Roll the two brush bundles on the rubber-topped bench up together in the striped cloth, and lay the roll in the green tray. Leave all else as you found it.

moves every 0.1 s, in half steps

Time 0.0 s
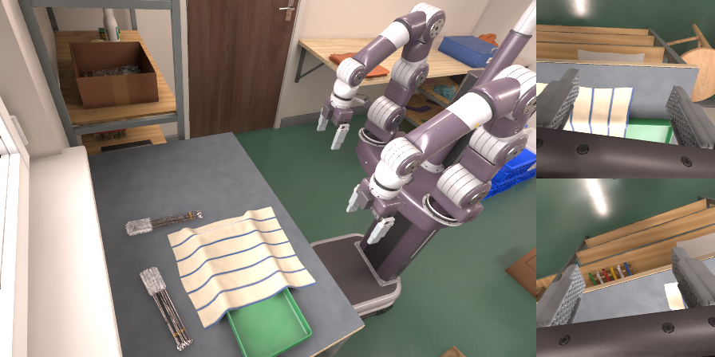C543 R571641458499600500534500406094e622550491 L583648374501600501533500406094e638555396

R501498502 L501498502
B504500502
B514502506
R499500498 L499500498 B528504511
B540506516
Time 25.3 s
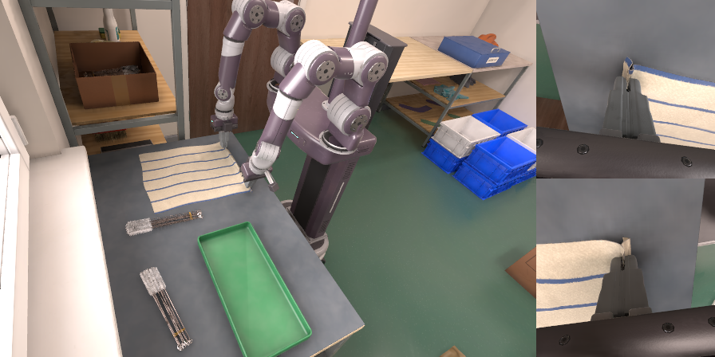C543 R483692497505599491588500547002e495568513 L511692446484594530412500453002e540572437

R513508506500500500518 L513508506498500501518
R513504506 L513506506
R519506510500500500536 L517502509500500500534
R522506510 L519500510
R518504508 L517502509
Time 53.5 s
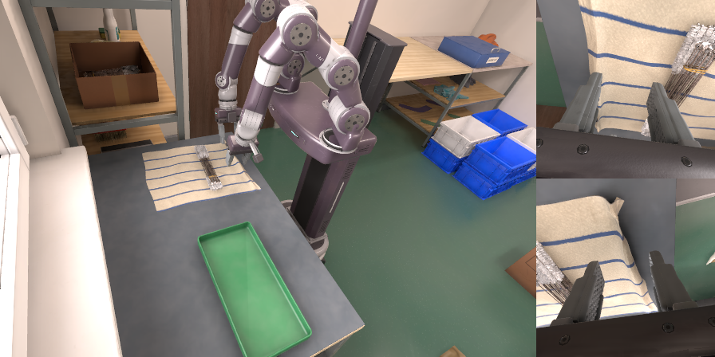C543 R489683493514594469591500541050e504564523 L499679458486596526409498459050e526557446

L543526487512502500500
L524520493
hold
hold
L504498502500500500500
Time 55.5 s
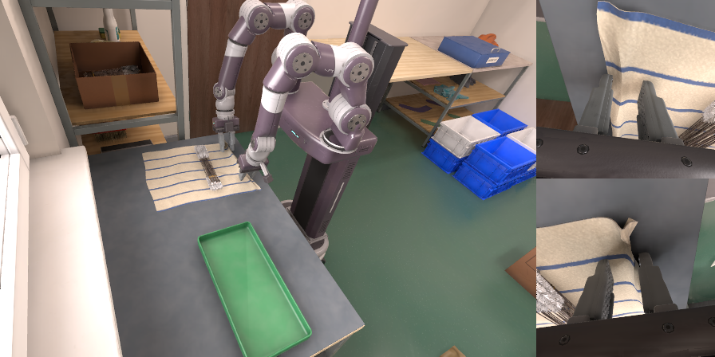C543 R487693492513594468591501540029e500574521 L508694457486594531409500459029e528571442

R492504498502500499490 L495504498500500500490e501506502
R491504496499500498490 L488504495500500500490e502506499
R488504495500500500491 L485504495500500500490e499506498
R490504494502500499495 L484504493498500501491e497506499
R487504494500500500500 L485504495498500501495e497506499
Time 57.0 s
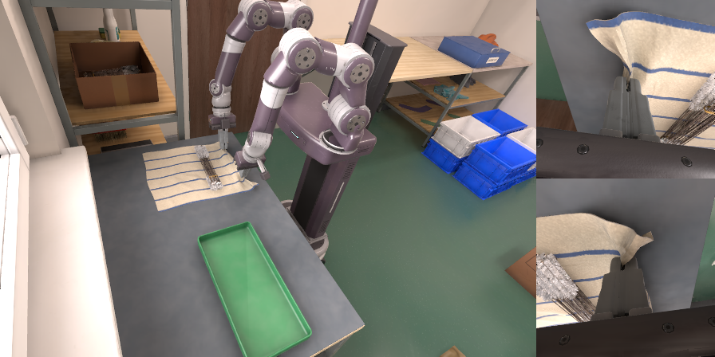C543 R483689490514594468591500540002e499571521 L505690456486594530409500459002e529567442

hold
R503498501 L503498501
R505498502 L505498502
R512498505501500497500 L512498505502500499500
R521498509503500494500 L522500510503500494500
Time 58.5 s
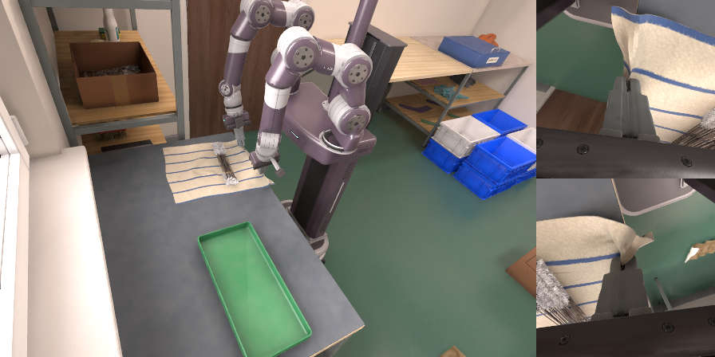C543 R500689498528593476590483540002e500569521 L522690464503592539411519460002e528567443

hold
hold
R495492498 L492494498
R485482495498502501500 L480486493499502503500
R473470490499504503500 L464476486498504505500
R463464487500506504500 L452470481497506506500
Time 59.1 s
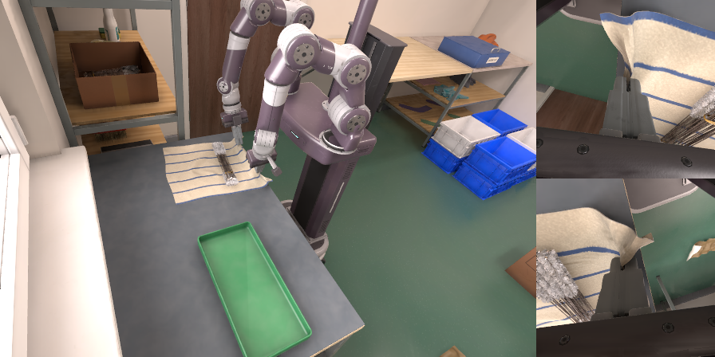C543 R497685497527593475591484539002e500566521 L517687462501592538410517461002e528565442

R453466483503504505500 L443468477497504506500
R447474480507502508500 L438468476494504506500
R443486477513500511500 L434476473491504505500
R442498478516498512500 L432484474490502503500
R448512481518498511500 L435496475490500503500
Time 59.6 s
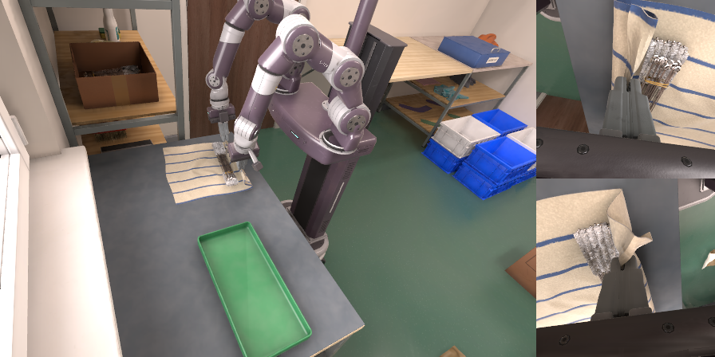C543 R484680491520596481592488537002e497562517 L502680456499594533408512464002e525560442

R456520484518498511500 L438506476490500503500
R470520487515498510500 L442514478488500502500
R482514492509498508500 L448518481489500501500
R491508496 L463516487492500502500
R498502501501500502522 L476510491495500503522
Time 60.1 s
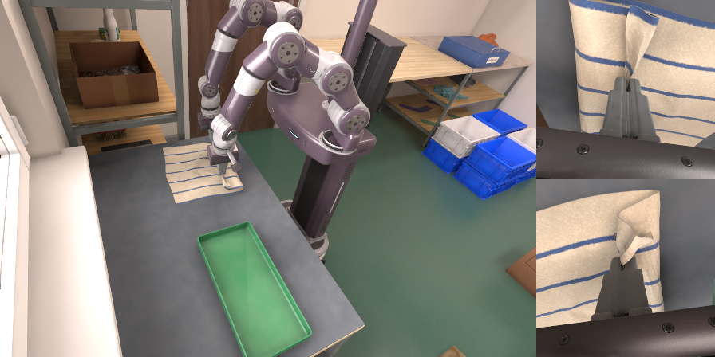C543 R474685487513599493592491537002e493566510 L485684449498597524407507463002e518566442

R504498502
hold
hold
R500498500 L500500500
R494498497 L491498496
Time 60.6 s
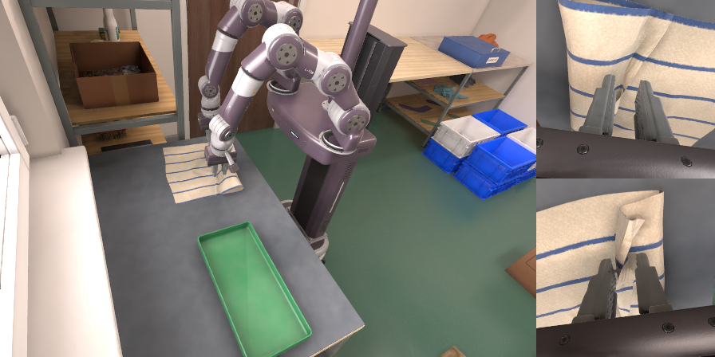C543 R474685488512599493592491537024e493566510 L484685449497597523407506463024e518567442

R483498494 L481496490500500500526
R466496489501500502500 L461496481498500501500
R450496485505500504526 L444496470
R430498482511500507500 L425496453497500502500
R416498481516500512500 L415498440493500504500
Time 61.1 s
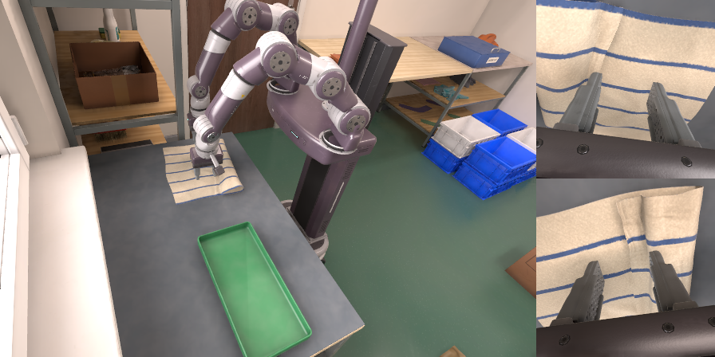C543 R463684484510599498593492537050e488569507 L471684441497598522407505463050e514572439

R404498481520500514500 L412498435493500504500
R400496481522498518500 L418498436493500504500
R402496482523498519500 L437498450494500506500
R410498484522498518500 L461498467496500505500
R431498488517500513500 L482498485
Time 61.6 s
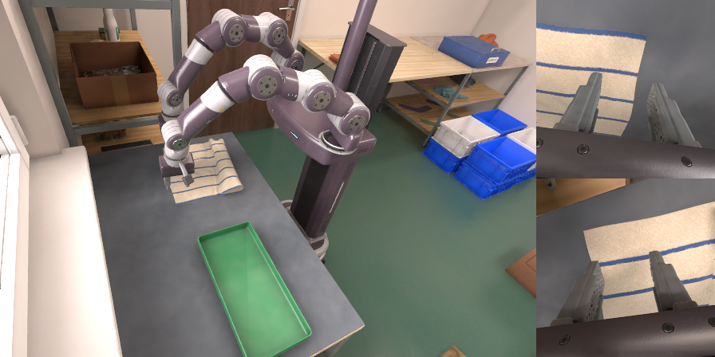C543 R437684479496599517593497537050e480580499 L452684427494598517407501463050e508584433

R455496493510500510500
R479496496506500506500 L501498502
hold
hold
hold
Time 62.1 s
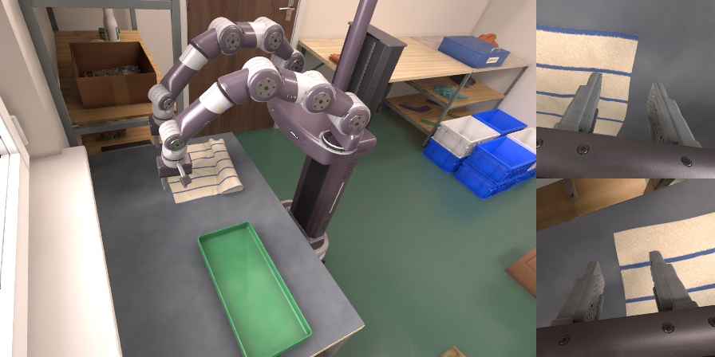C543 R431684477492597522593499537050e479584497 L451684426494598517407500463050e508585433

hold
hold
L501498502
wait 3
R504504502500500500480 L505504502500500500480
R504512502 L506512503
R506522503 L509524504
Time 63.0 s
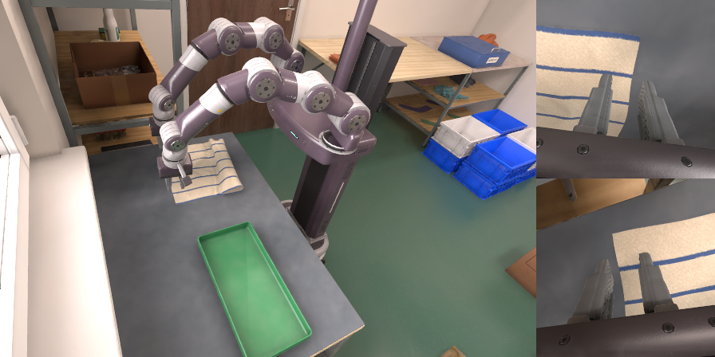C543 R431685478492597522593499537030e479585497 L451686427494598517407500463030e508586433

R509528504 L512532505498500501500
R509532504499498503500 L515534505
R509532504 L515532505
R508524502 L512524505
R505514502 L508514502
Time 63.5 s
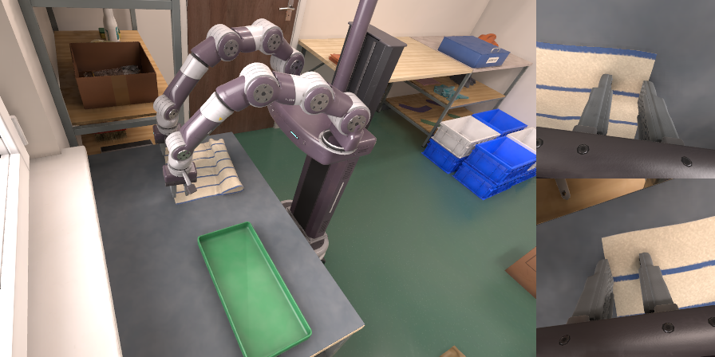C543 R433693478491597522593500537030e478589496 L454695428494598516407500463030e507589433

R505508502 L504506500
hold
hold
R508506502501500497490 L508506502500500500490
R512504505501500497490 L514504504500500500490
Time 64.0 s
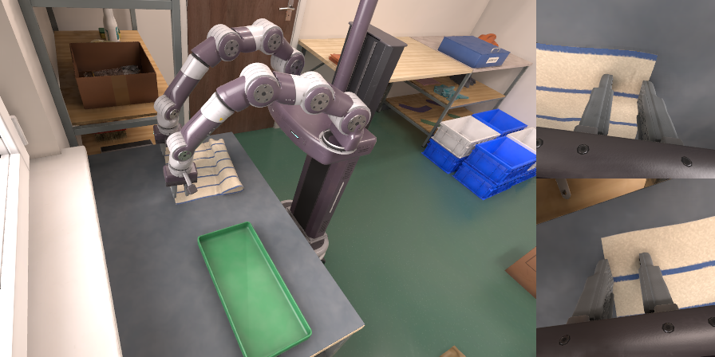C543 R433693478491597521593500537022e478589496 L455695428493599516407500463021e507589433

R515504505500500500490 L512504505500500500490
R516504507500500500490 L514504504500500500490
R516502507502500499493 L517504506500500500491
R516504507502500499495 L515504505
R512502505 L512504505501500497495
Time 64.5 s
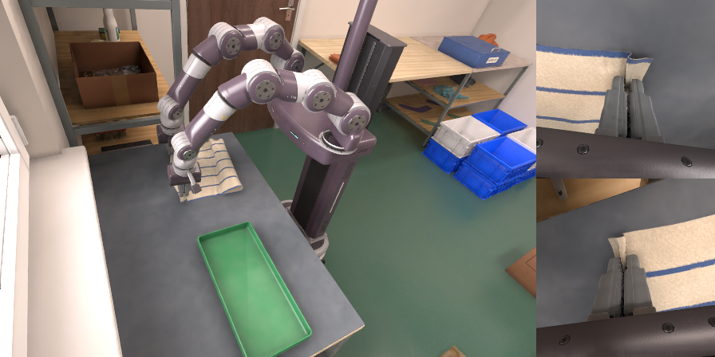C543 R435693479490597521593501537006e479587497 L457695429492599515407498463007e508587434

L509502504
R505500504
R505498504 L505498502
R505492504 L505492502
R504484502 L503484501
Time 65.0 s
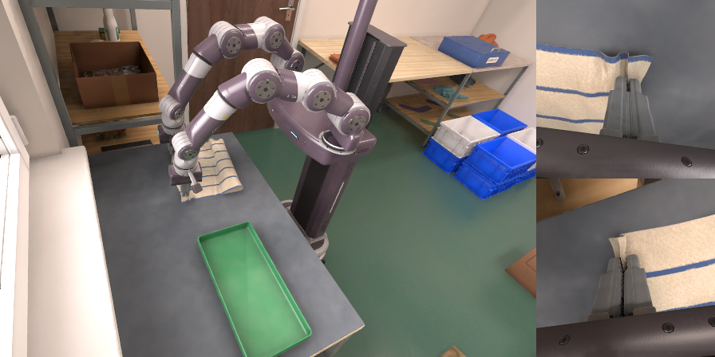C543 R436693480491597522593501537006e480587497 L458694429494599516407500463002e508586434

R503478501 L503480501
R502480499 L503480501
R501488502
L500496500
L500498500
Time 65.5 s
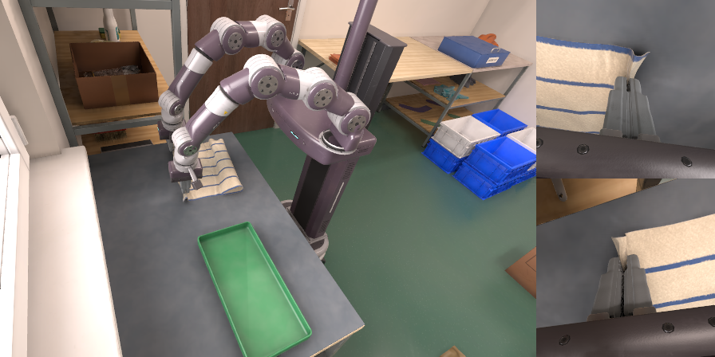C543 R436689480491597522593501537006e480584497 L458691429494599516407500463002e509584434

hold
R503496501 L505496502
R511488503499500498500 L512488505
R523478508498500497500 L521478509
R538464515496500498500 L538464515
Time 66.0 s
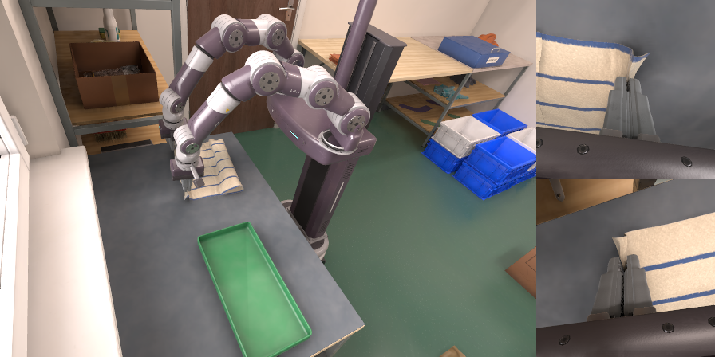C543 R438687480492597521593500537006e482581498 L460689430494599516407500463002e510580435

R556452521495502496500 L557450523502500499500
R570444527495502491500 L570444527503500498500
R577444530494500490500 L580444531505500497500
R579450529492500491500 L583452533508500493500
R580458531491502489500 L589460535509500492500
